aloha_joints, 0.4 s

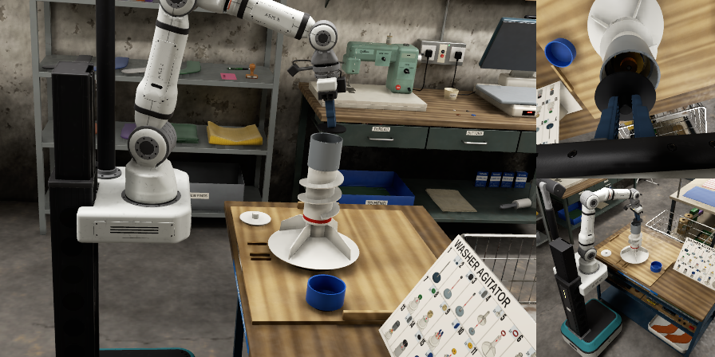R joints 13 4 102 -1 62 3, 522 -112 416, 20 -6 -98, 28 96 0, 15. Torso joints 513. Base. Camera 88 -1752 917, 16 91 -37, 99 -13 9
[0.234, 0.064, 1.787, -0.010, 1.078, 0.052, 0.13, 0.513, 0.000, 0.000, 0.000]

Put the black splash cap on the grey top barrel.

[0.216, 0.049, 1.848, -0.010, 1.038, 0.068, 0.08, 0.513, 0.000, 0.000, 0.000]
